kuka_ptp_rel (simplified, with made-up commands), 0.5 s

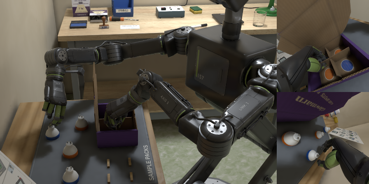R joints 72 37 -52 66 91 -72 -74, 642 -213 87, 42 -3 -91, 6 100 0, 36, tips 15 21 125, 23 73 125, 6 72 125, -10 40 66, -21 39 60. L joints 79 15 -81 108 47 -78 69, 452 -89 61, 2 -11 -99, -90 43 -6, 0, tips 15 -41 124, 24 -54 125, 6 -54 125, -10 -43 56, -22 -42 51. Torso joints 341. Base. Camera 903 769 754, -46 -73 -50, -84 54 0

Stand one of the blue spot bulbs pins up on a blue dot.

R: PTP_REL {A1 -2.48, A2 -0.89, A3 0.05, A4 -1.69, A5 -0.56, A6 2.17, A7 -2.35}
R: GRIP(22.5)
R: SET_thumb({thumb_x -0.1, thumb_y 8.2, thumb_z 0.0})
R: SET_index({index_x -0.5, index_y -7.3, index_z 0.0})
R: SET_middle({middle_x -0.5, middle_y -7.2, middle_z 0.0})
